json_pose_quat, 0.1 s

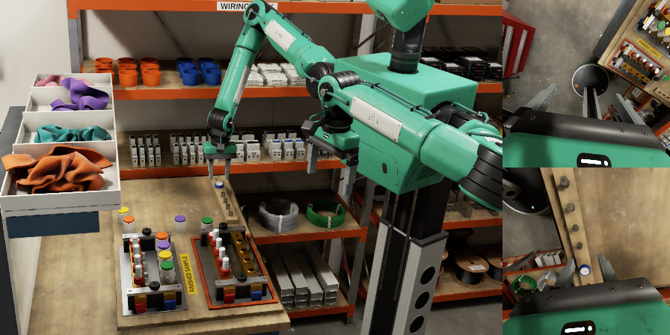R 239 -584 115, 1 1 -100, 94 -35 0, 46. L 400 140 465, 0 0 -100, 0 -100 0, 110. Base. Camera 1224 999 1039, -52 -74 -43, -83 55 6
{"right": {"position": [0.239, -0.584, 0.115], "rotation": [0.002, -0.822, -0.569, -0.007], "gripper": 0.046}, "left": {"position": [0.400, 0.140, 0.465], "rotation": [0.000, -1.000, 0.000, 0.001], "gripper": 0.110}, "base": [0.000, 0.000, 0.000]}

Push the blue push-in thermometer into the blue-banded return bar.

{"right": {"position": [0.212, -0.624, 0.108]}}
